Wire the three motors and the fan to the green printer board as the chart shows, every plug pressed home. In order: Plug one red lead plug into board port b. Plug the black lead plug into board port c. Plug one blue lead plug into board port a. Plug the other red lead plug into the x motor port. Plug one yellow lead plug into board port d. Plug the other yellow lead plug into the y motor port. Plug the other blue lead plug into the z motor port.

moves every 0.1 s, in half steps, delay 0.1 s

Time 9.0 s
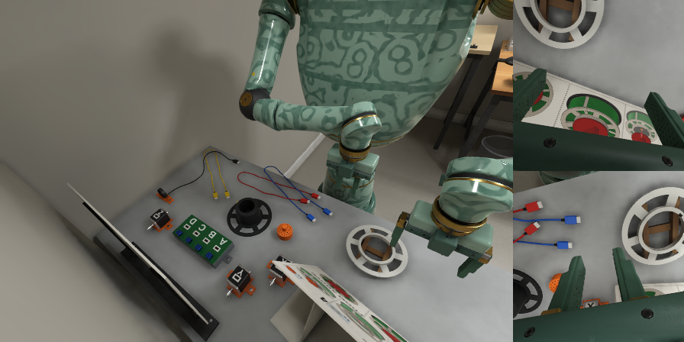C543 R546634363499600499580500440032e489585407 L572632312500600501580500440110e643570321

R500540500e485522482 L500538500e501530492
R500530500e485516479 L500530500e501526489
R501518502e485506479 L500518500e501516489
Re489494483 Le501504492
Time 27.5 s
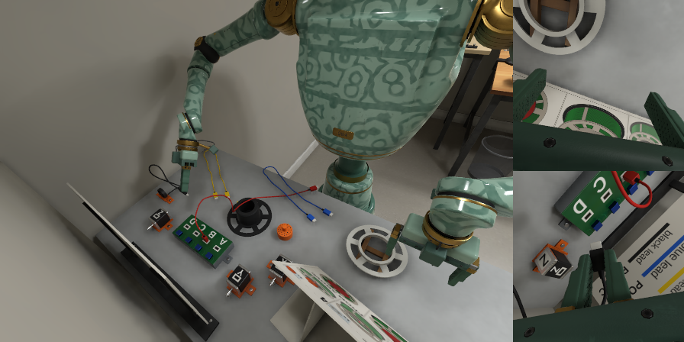C543 R421639378476573436553455428014e449565479 L572641312500600501580500440110e644577318

R502512412504482557500
R524536435506484557500
R538558476508486553500
R543570508509490548500
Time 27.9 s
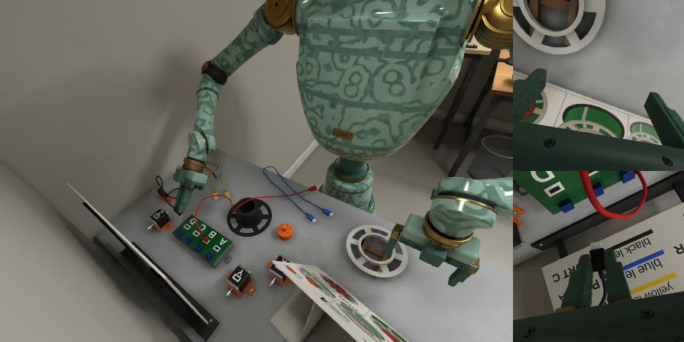C543 R423642361457561434575484436014e453581467 L572641312501600501580500440110e644577318

R538568505506494529500
R527554485
R513532484501500502500
R506514495
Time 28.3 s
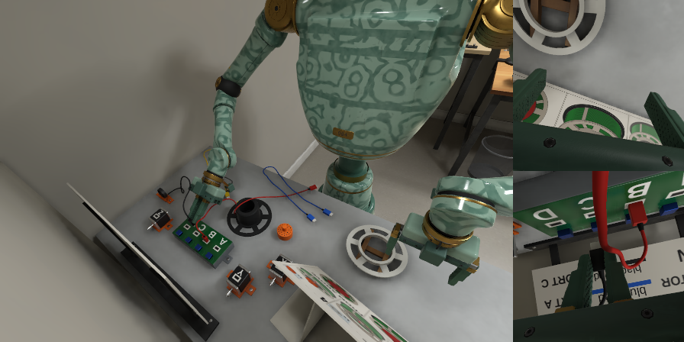C543 R430655360450555434579499439014e462594464 L573641312500600501580500440110e644577318

hold
hold
hold
hold
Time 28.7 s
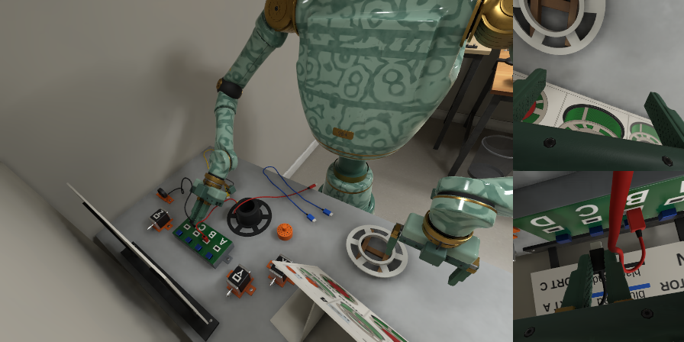C543 R430655360450555434579500439014e463595463 L573641312500600501580500440110e644577318

R500502500
hold
R501500502
hold
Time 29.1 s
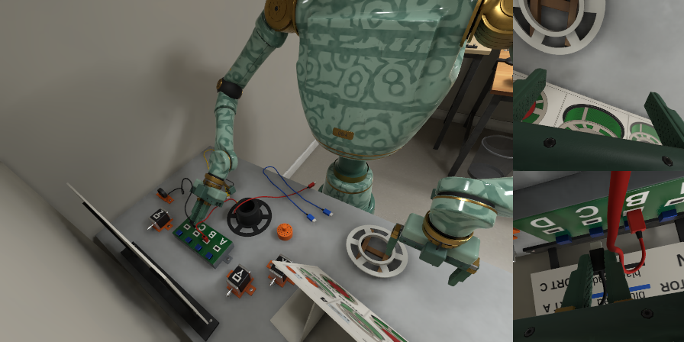C543 R430656360450555434579500439014e464595463 L573641312500600501580500440110e644577318

hold
R497510497
R495518494501502502500
R496520493
